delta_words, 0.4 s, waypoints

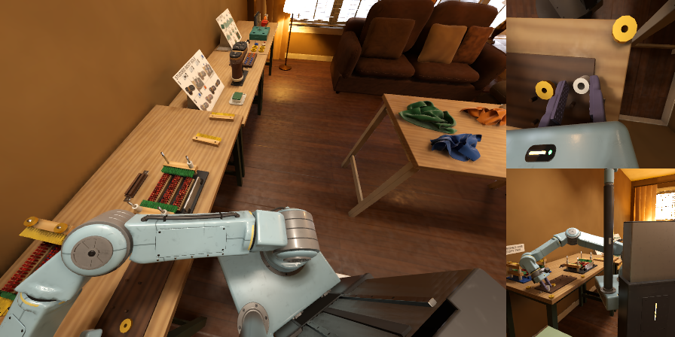R -356 635 -154, 55 84 5, 7 1 -100, 34. Camera 1465, 0 81 59, 100 0 0

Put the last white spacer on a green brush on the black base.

R right 0 close 34
